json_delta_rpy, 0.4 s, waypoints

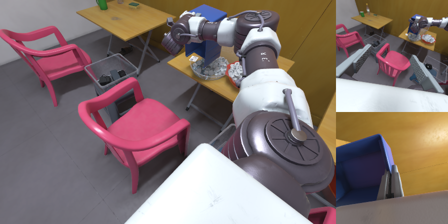R 552 -710 831, 21 -97 12, 3 13 99, 2. L 462 61 952, 46 -81 -36, -89 -43 -15, 104. Camera 107 -55 1116, 44 -45 -78, -71 -70 0

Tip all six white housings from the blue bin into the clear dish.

{"right": {"position": {"x": 0.3, "y": 14.0, "z": 15.6}, "rotation": {"roll": 12.5, "pitch": -2.0, "yaw": 1.0}, "grip": 0.00}, "left": {"position": {"x": 0.3, "y": -0.1, "z": -0.2}}}
